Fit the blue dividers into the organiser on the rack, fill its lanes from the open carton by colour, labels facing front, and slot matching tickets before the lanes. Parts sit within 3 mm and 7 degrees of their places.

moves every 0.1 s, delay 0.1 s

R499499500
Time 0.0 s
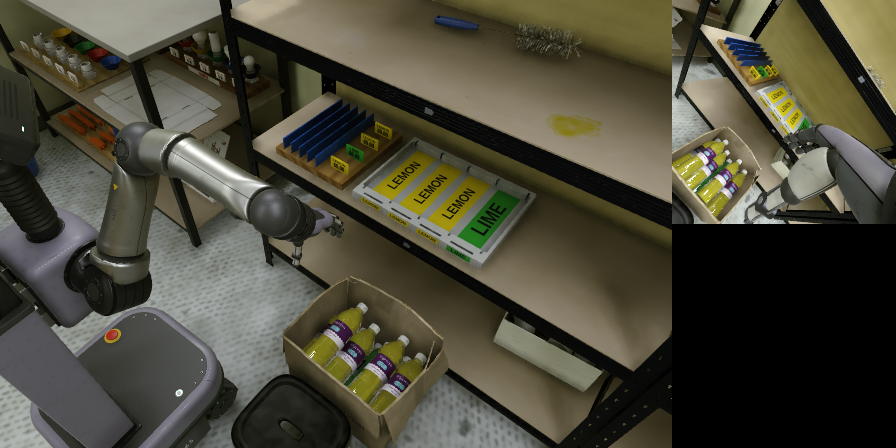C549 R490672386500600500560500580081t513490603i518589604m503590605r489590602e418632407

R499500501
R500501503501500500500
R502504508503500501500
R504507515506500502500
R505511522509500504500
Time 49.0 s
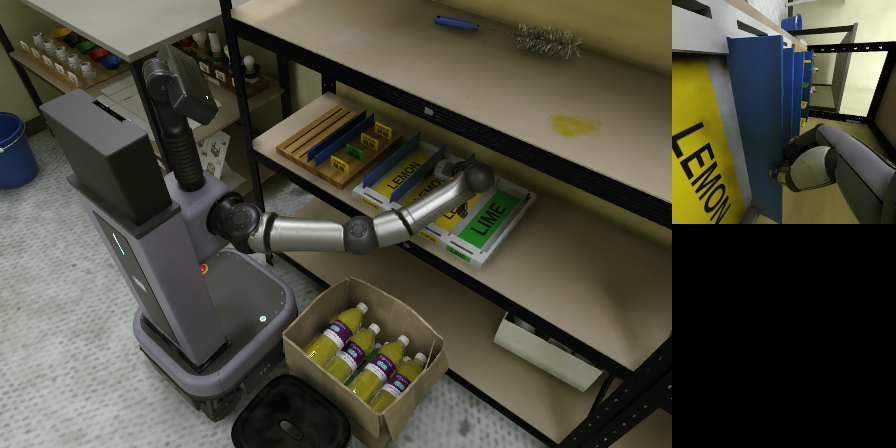C549 R576718480537576553421496561001t512533604i517546605m503547606r490540602e514706421

hold
hold
hold
R499502500
R499505500t500506498m500496498
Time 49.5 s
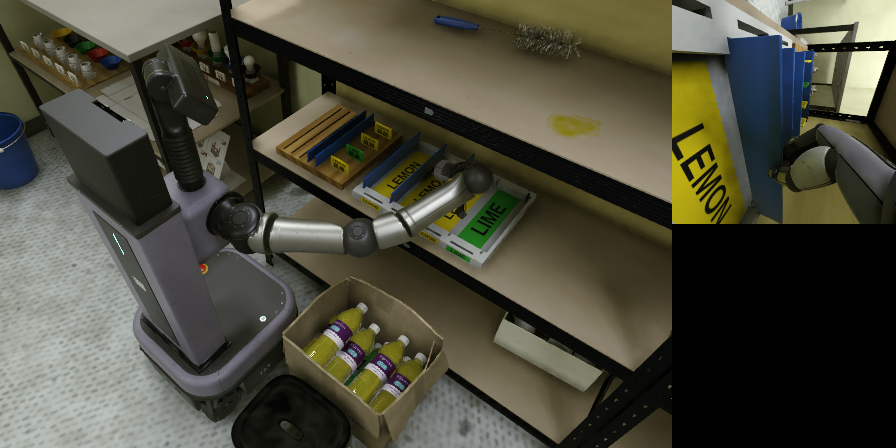C549 R576718480537576553421496561001t512533604i517546605m503547606r490540602e514707420

R499508500
R499508500t500505499i500497499m500497499
R499506500501500499500t500502500i500499500m500499500
Rt500499500i500501500m500501500r500501500
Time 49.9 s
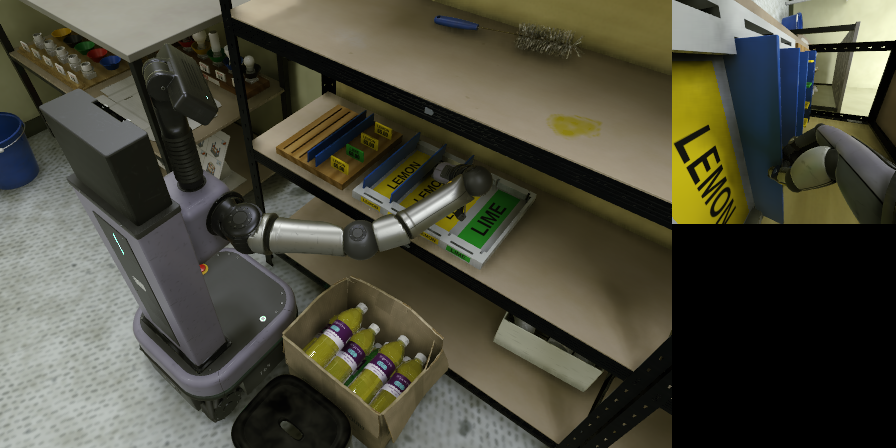C549 R576720480537576553421496561002t512532605i517546605m503546605r490540602e514708419

Rt500498500i500502500m500503500r500503500
Rt500497500i500504500m500504500r500504500
Rt500496500i500505500m500505500r500505500
Rt500495500i500505500m500505500r500511501
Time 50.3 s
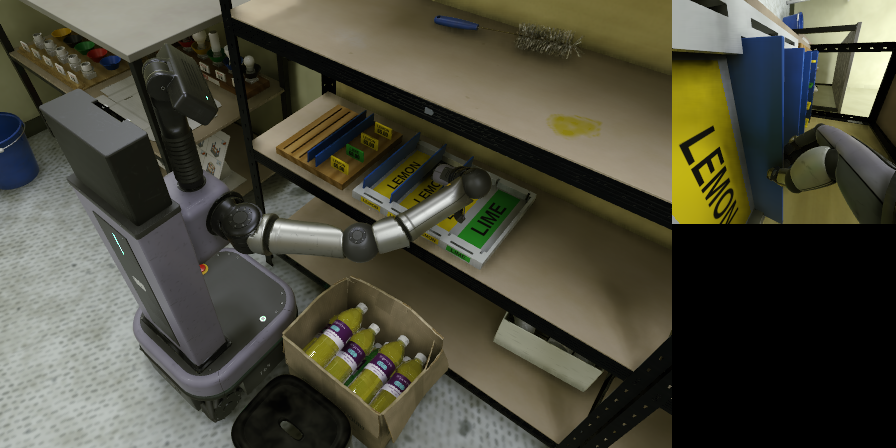C549 R576721480538575554421496561006t512530605i517549605m503549606r490542602e514708418

Rt501496500r500511500
Rr500509500
Rr500504500
R499497500
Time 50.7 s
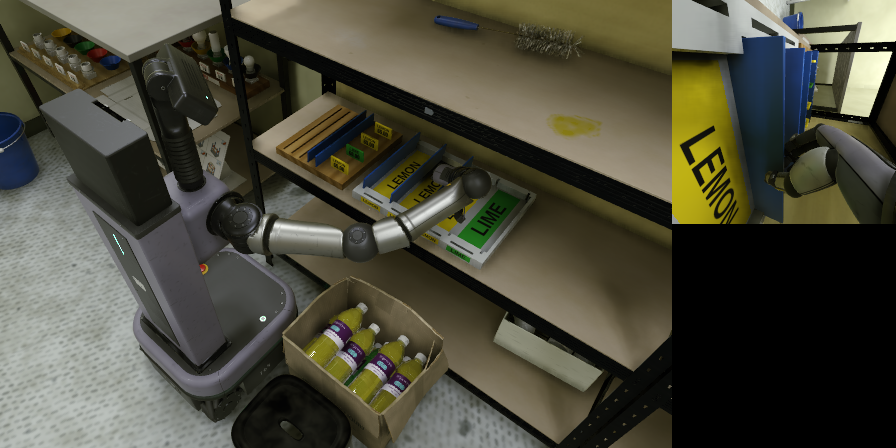C549 R576721480538575554421496561015t512526605i517553605m503554606r490553602e514708418

R498485499
R496472499499499500500t500501500i500499500m500499500r500498500
R492464501497496497500
R486464506494491493500
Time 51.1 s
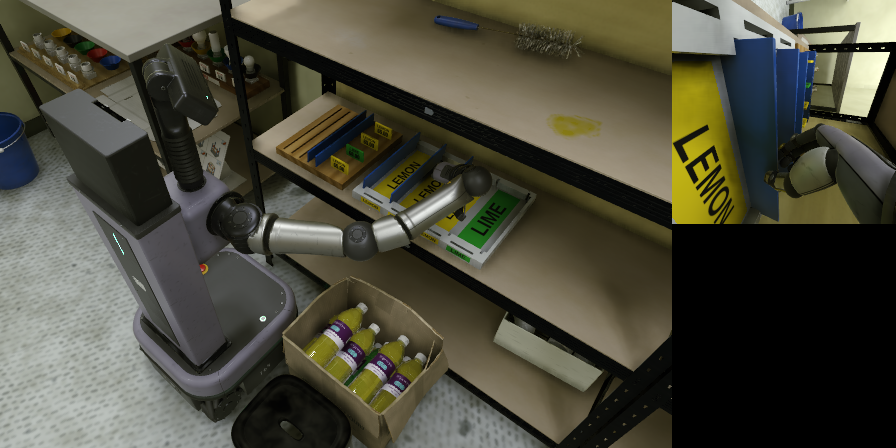C549 R575716480538575554421496561015t512526605i517553605m503553606r490554602e514705420

R478474514490482487500
R471484522485474481500
R467492527482468477500
R466496528481466475500
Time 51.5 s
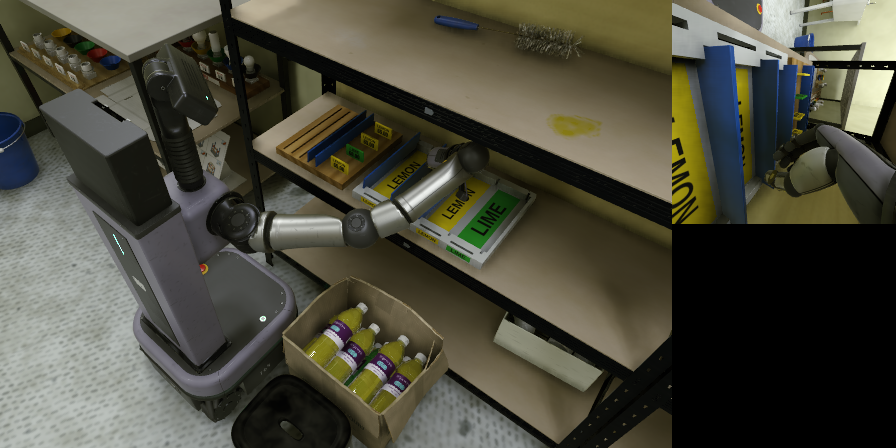C549 R568709485538576553411515543014t512526605i517553605m503553606r490553602e514700425

R466497528480465475500e500491519
R466498528480465475500
R466498529480465476500
R465498528481465476500e496484516
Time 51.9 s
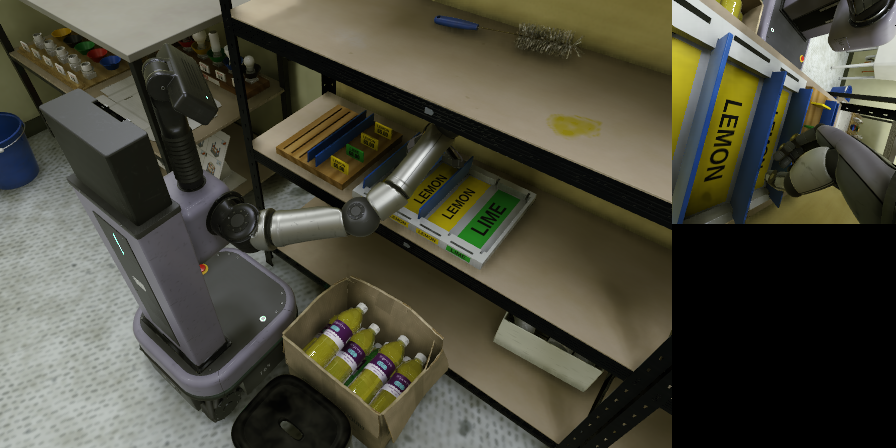C549 R558708494539577551411545501014t512526605i517553605m503553606r490553602e514697431

R465498528481465476500e493478514
R465498528481465475500e490472513
R465498529480465475500e488469516
R465499529480464476500e485467516
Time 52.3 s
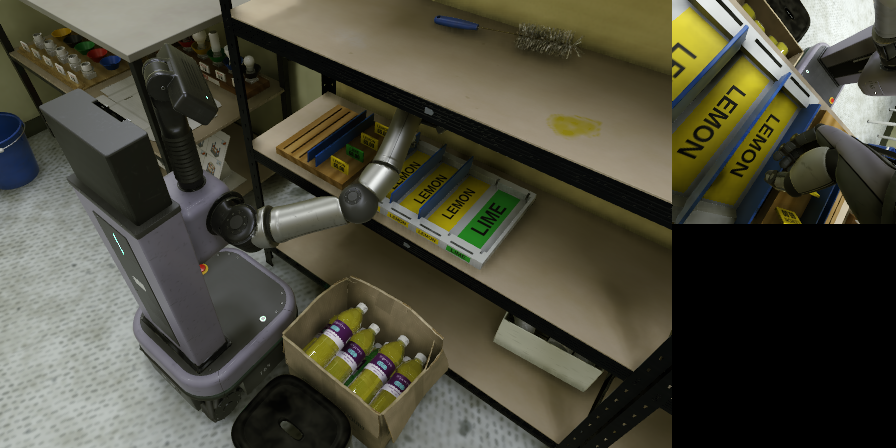C549 R547708503541576550434563458014t512526605i517553605m503553606r490553602e511689436

R465499528480464476500e482464516
R466500527480464476500e479463516
R467500526481464476500e479468517
R468500526481464477500e481474518
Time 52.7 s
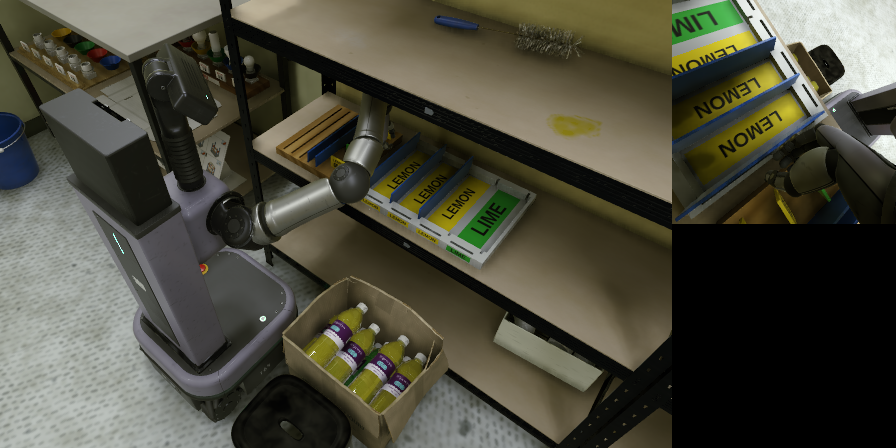C549 R536707512541576549476562425014t512526605i517553605m503553606r490553602e505678441

R468501526481464477500e479476518
R469501526481464477500e479477518
R469500525480464477500e480481518
R469500525480464477500
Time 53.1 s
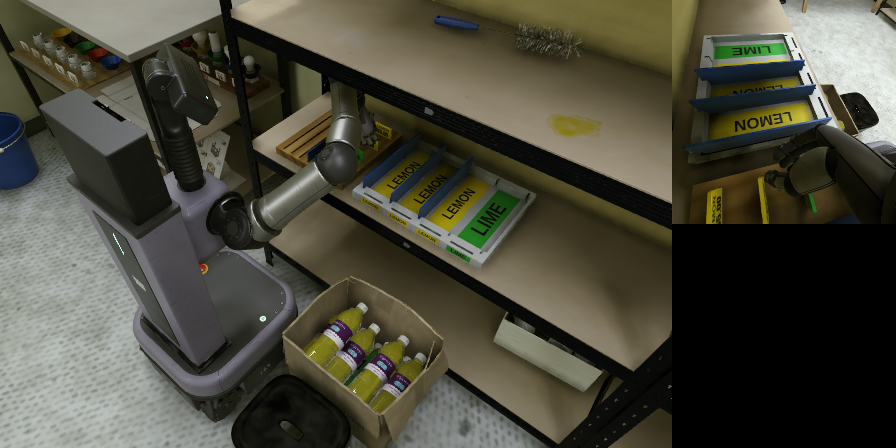C549 R526708520541576550523544413014t512526605i517553605m503553606r490553602e499671447

R468501526480464477500
R467503527481465477500
R466513527484470480500
R467522526488476485500
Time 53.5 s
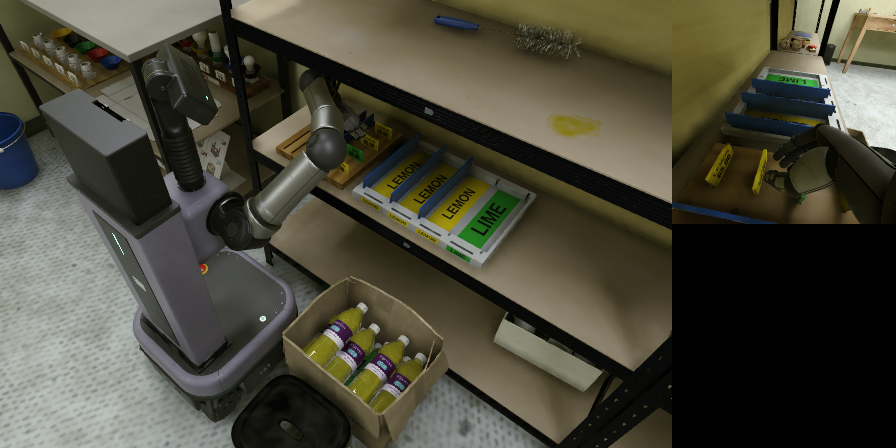C549 R518708528541577549560518422014t512526605i517553605m503553606r490553602e495668451

R476521519492485491500
R486513511
hold
hold
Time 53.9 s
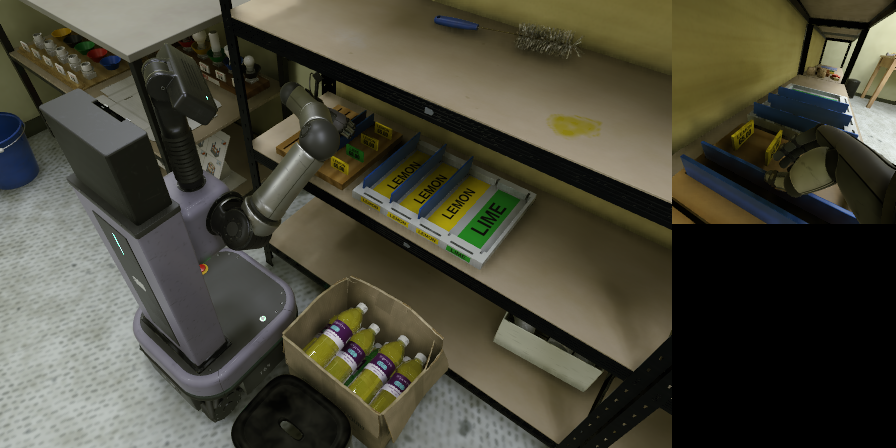C549 R509715534541577549576500435014t512526605i517553605m503553606r490553602e491667458

hold
hold
R501505501
R503512503501500499500
R504517504
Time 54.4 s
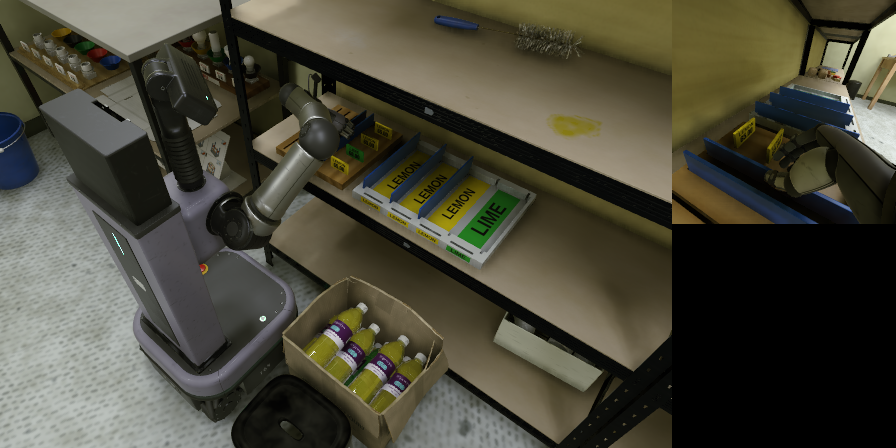C549 R509715535541577549577500436014t512526605i517553605m503553606r490553602e491667458

R503518504
R502513503
hold
hold
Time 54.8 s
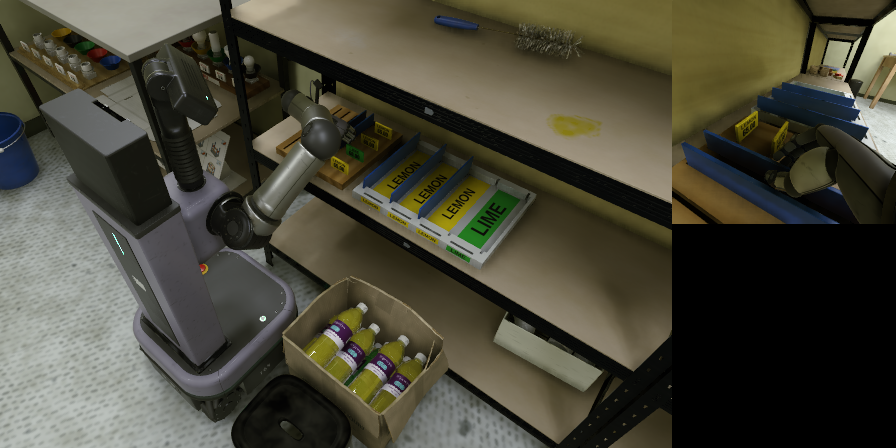C549 R510721536542576550577500436014t512526605i517553605m503553606r490553602e492669460

Rt500505500i500496500m500495500r500496500
Rt500506500i500495500m500494500r500495500
Ri500495500m500494500r500495500
Rt500506500i500494500m500494500r500495500
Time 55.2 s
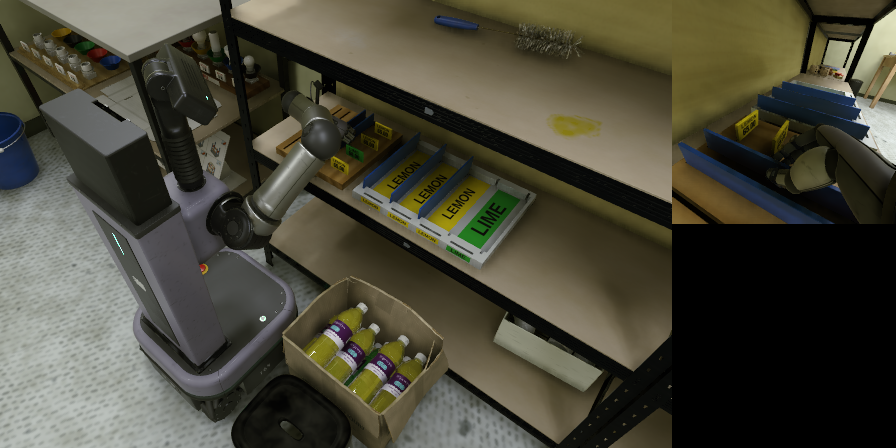C549 R510721536542576550577500436004t513531605i517548606m503548606r490548602e492669460

Rt500505500i500494500m500494500r500495500
Rt500502499i500496500m500498499r500493500
R499497500t501507497i500497498m501498498r500498499
R499485500t501510496i500497498m501498498r500497499
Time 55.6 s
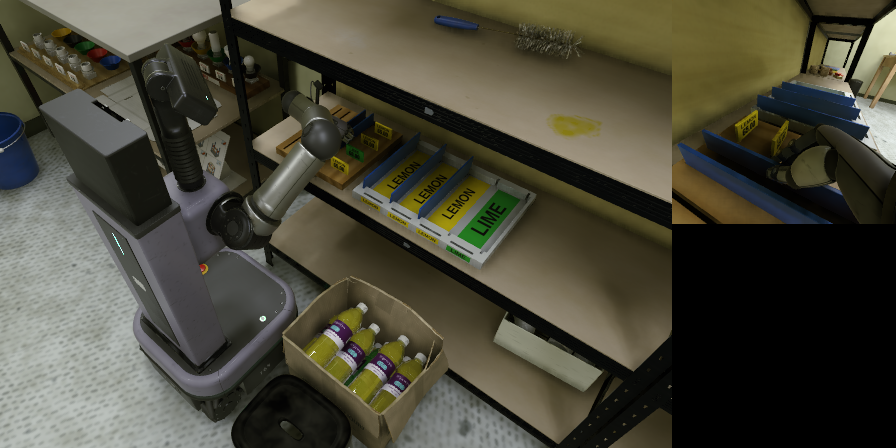C549 R510721536542576550577500436002t512530605i517545606m503546606r489545603e492669460

R499471500i500498498
R500459499t501510497i500496499m500496499r500498499
R504455497r501497498
R518463486r501496498
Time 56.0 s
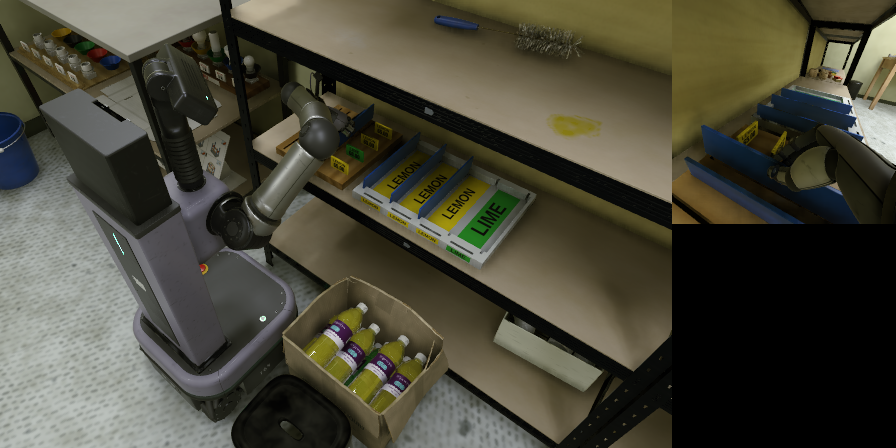C549 R511712536541576550577500436001t513533605i518547606m503546606r489545603e491667459

R534473473i499493497r500499499
R548485462
R554493456
R557497454
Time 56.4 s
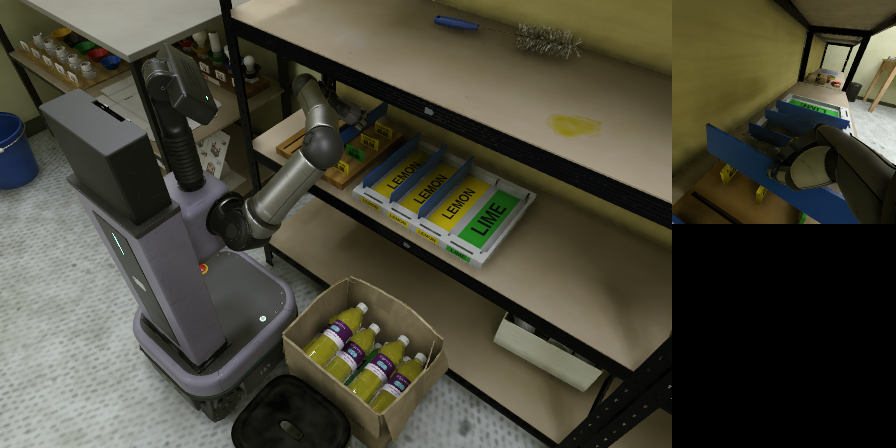C549 R524704526541576550577500436001t513532605i517546606m503545606r489544602e495667445

R558499453
R558500453
R558500453
R558500453
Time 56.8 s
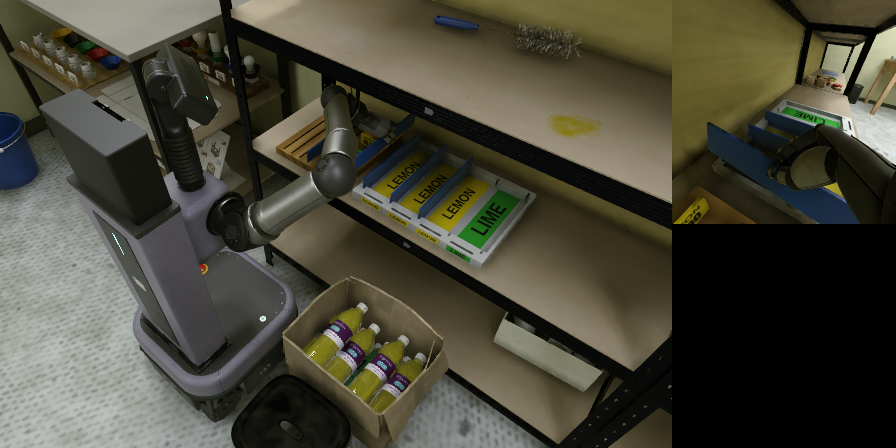C549 R543704511541576550577500436001t513532605i517546605m503545606r489544602e501673429

R559499453e512528461
R559499453e511529465
R559499453
R558499453
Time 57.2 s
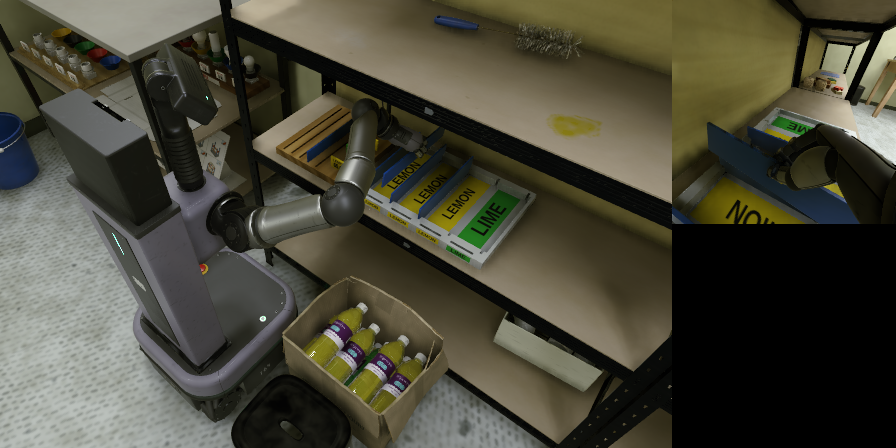C549 R559704497541576550577500436001t513532605i517546605m503545606r489544602e504680420

R558499453
R558500453
R558500453t499509497i500495498m500497498r501500500
R556504455
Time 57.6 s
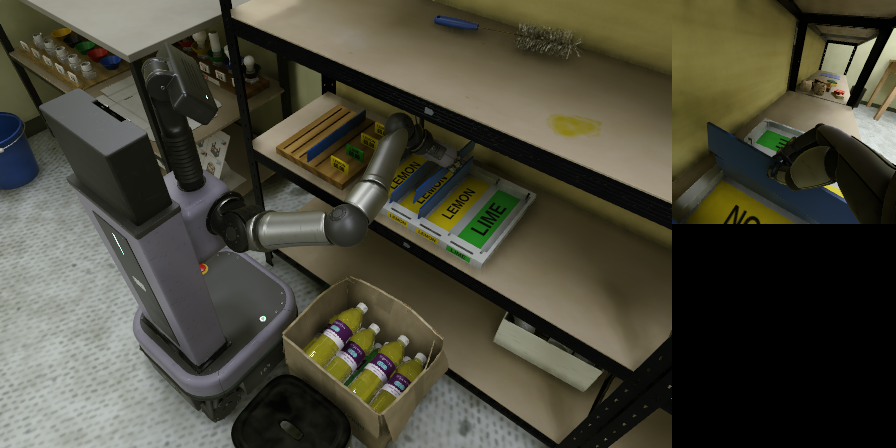C549 R578704482541577550577501436001t513532605i517546605m503545606r489544602e505687412

R551509459
R537521470
R521530483
R508526493r499501500
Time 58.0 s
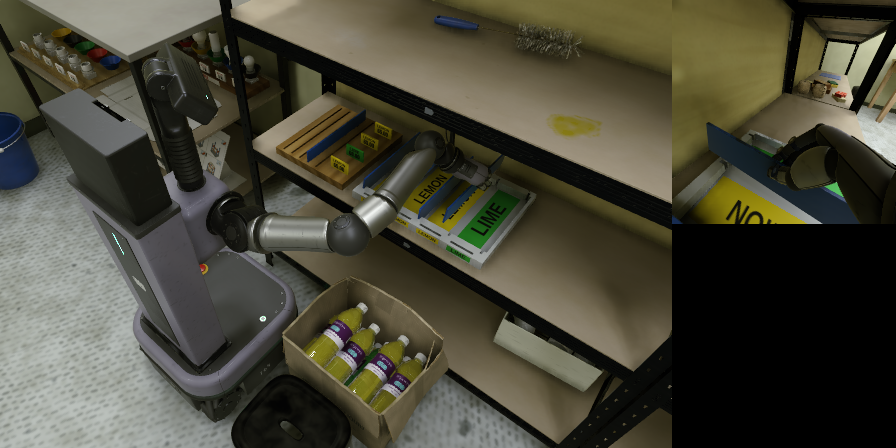C549 R594710469541577550577500436001t513532605i518546605m503545606r490545602e507693409

hold
hold
hold
hold
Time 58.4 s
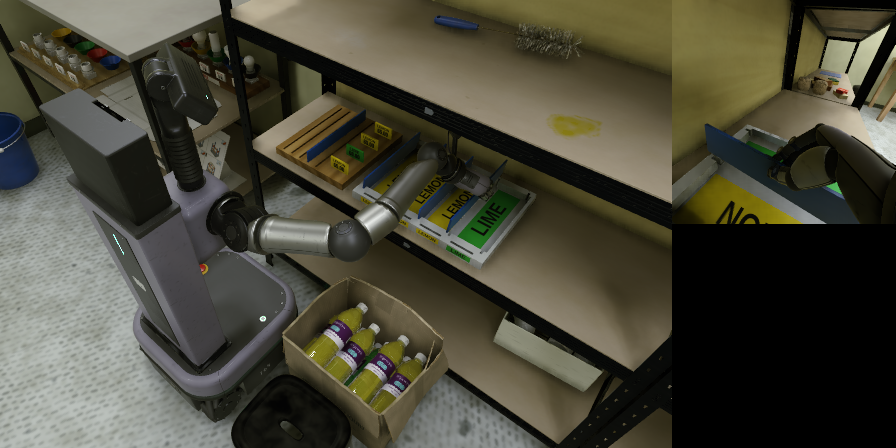C549 R595714469541576549577500436001t512532605i518546605m503545606r489546602e507695408

R498498502496501497500t500511497i499493498m501496498r500499500
R496497503493501494500t501513496i499492498m501495498
R496499501491498496500i499492497
R497501498492496500500t501513495r501498499
R498502497494496502500
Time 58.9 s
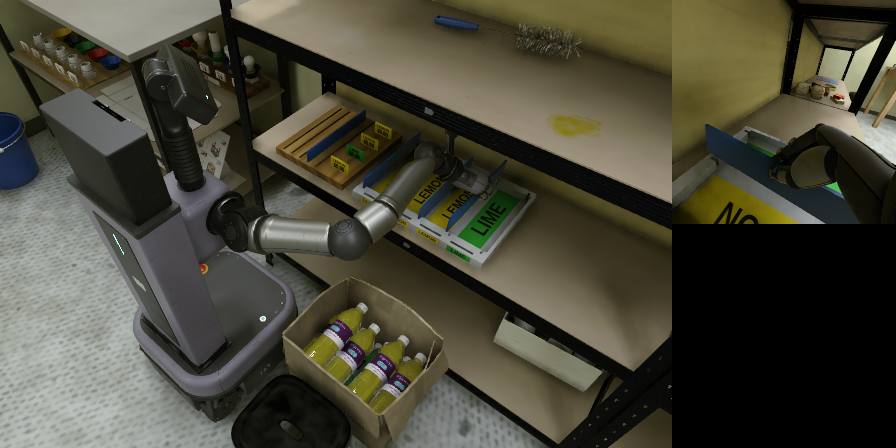C549 R594714469544578544577493436000t512533605i517546606m504545606r489545602e507694409

R499501498i500492497
Rm500495497
Rr499500500
hold
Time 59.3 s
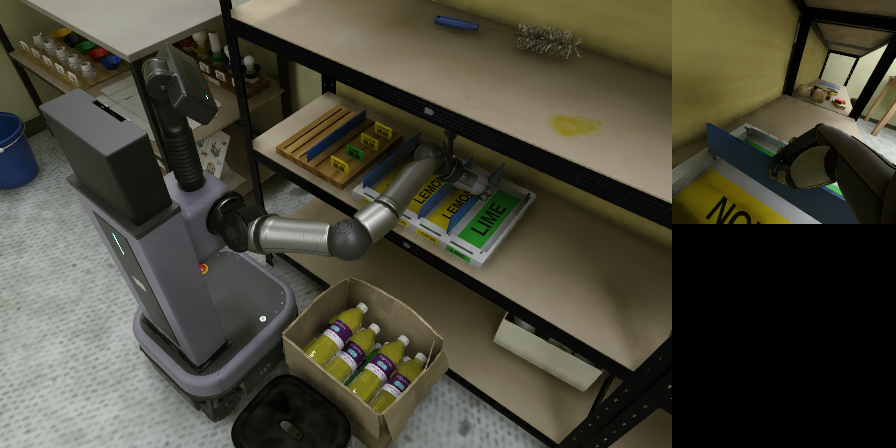C549 R594714468542580542579492439000t513533605i517546606m504545606r490545602e507694408

R499499500
R499499500499499499500
R499500500499498498500
R500501500498498498500
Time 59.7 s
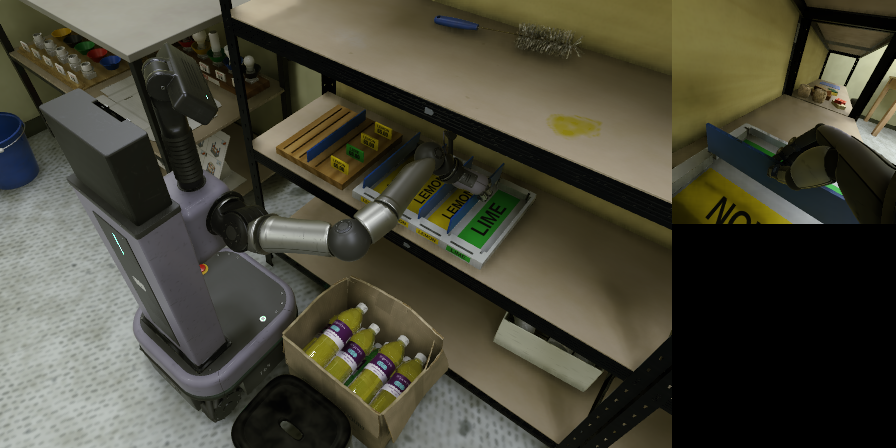C549 R594714468542580542579491439000t513533605i517546606m504545606r489545602e507694408

R500501500498499499500
R501501500
R501501500498500501500
R501501500
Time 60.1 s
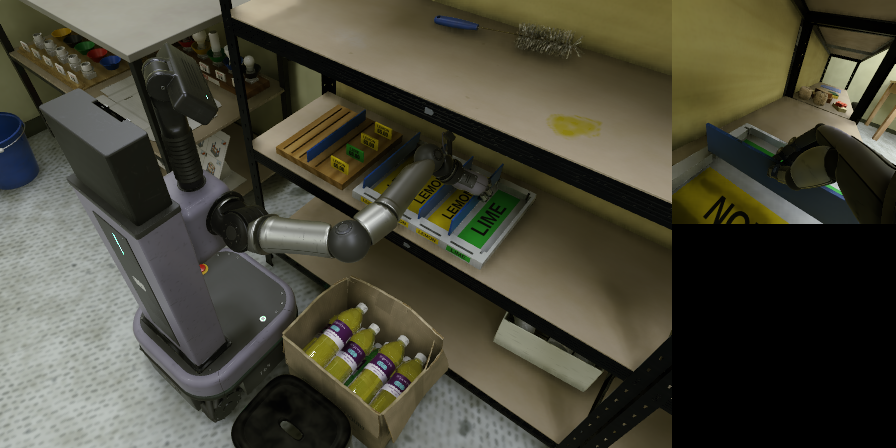C549 R595715468542581541579489440000t513533605i517546606m504545606r489545602e507695408

R501501500499501501500
R500500501
R499500502499500501500
R499500503
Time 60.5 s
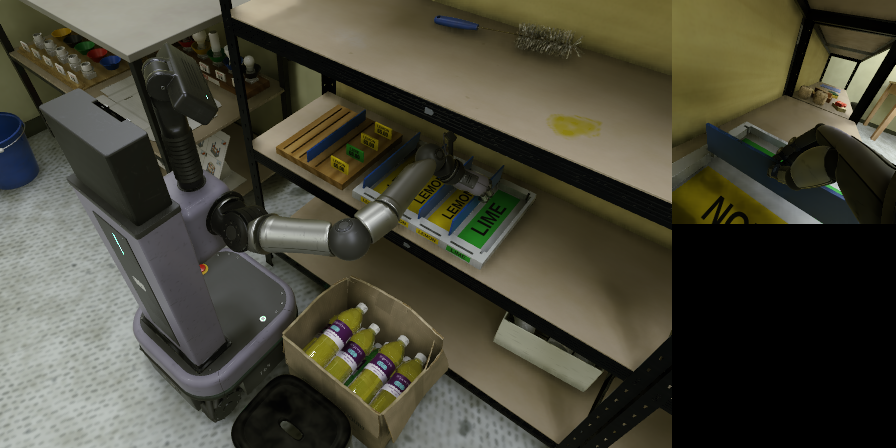C549 R595716468542582540579489440000t513533605i517546606m504545606r489545602e507694409

R499500503499500500500
R500500503500501500500
hold
hold
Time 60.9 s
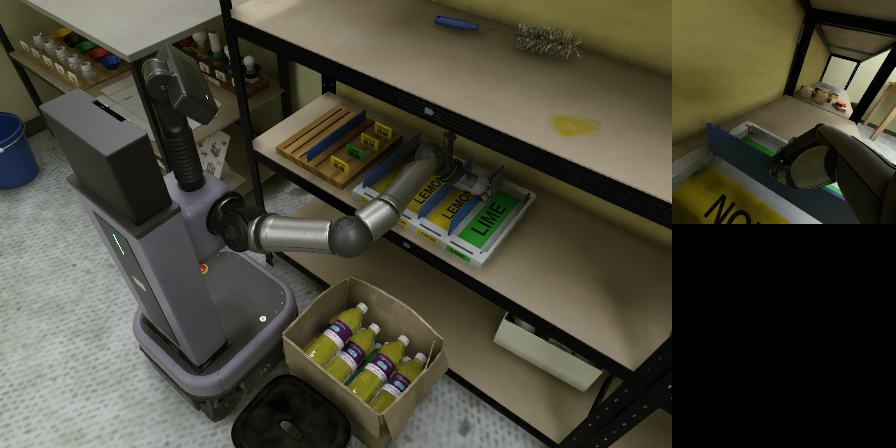C549 R595716469541582540579489440000t513533605i517546606m504545606r489545602e507694410

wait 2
R499499500
R499500499501500500500
hold
R499500499501500499500
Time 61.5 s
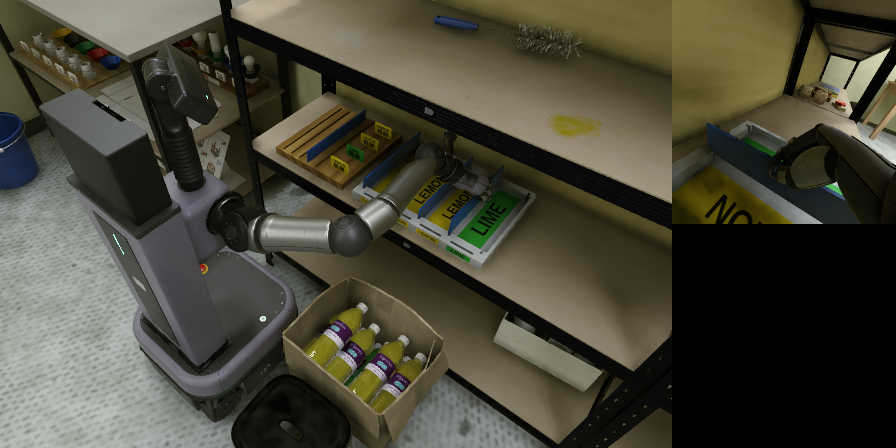C549 R595717469541582540579490439000t513533605i517546606m504545606r489545602e507694410

R499500499501499499500
R499501499501499499500
R500501498501499499500
R500500499501499499500
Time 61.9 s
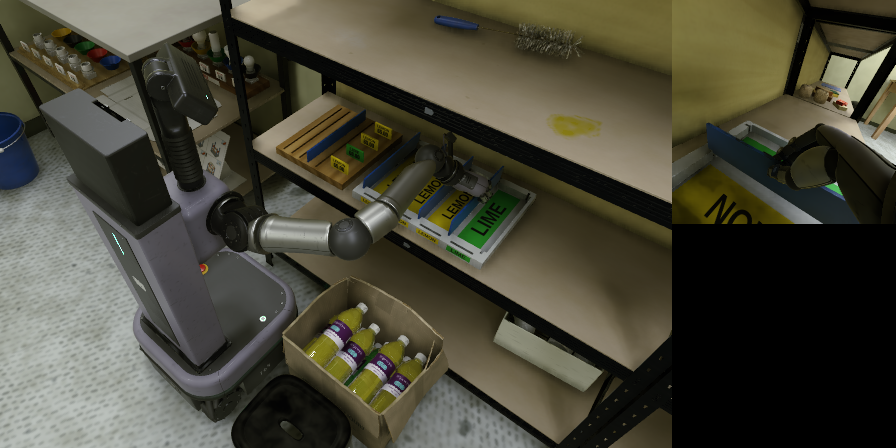C549 R595717469542581541579490440000t513533605i517546606m504545606r489545602e507695409

R499500500501500499500i500491497m500495498r501499500
R498500501501501499500
hold
R498500500501501499500
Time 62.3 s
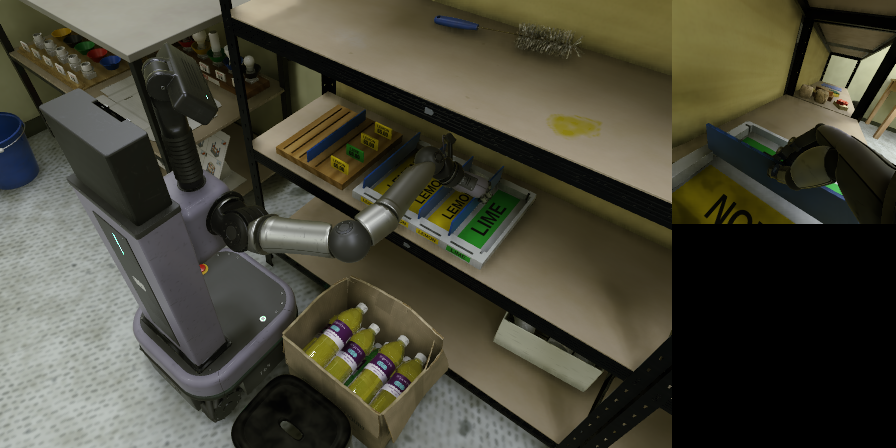C549 R595717469543580542579490440000t513533605i518546606m503545606r490545602e507695408

R499500499501500499500
R499500499
hold
hold
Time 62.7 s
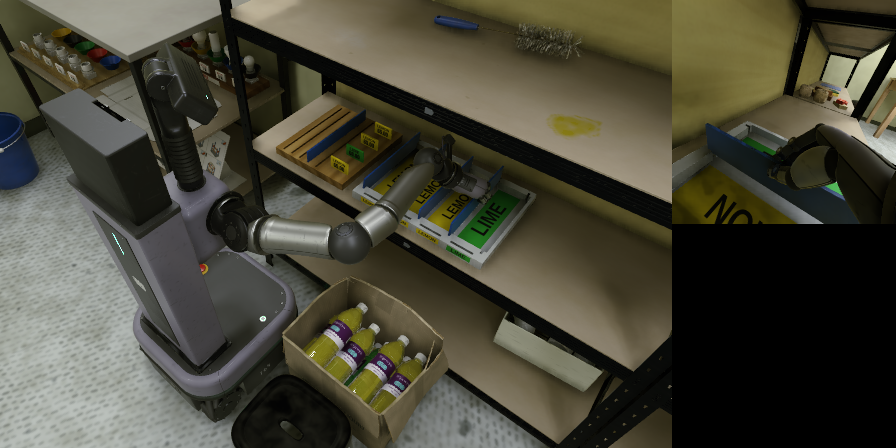C549 R595718469543579543579490439000t513533605i518546606m503545606r490545602e507696408

hold
R500497501499500502500
R501495501498500503500
R500494502498501503500
R498496502499502502500
R498497502
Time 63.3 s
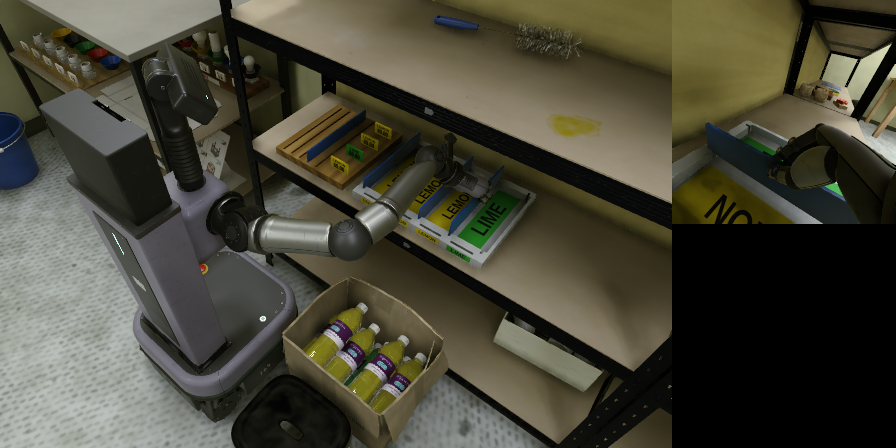C549 R595717469541581541579491439000t513533605i518546606m503545606r490545602e507694410

hold
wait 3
R499499500
R499500499501500500500
hold
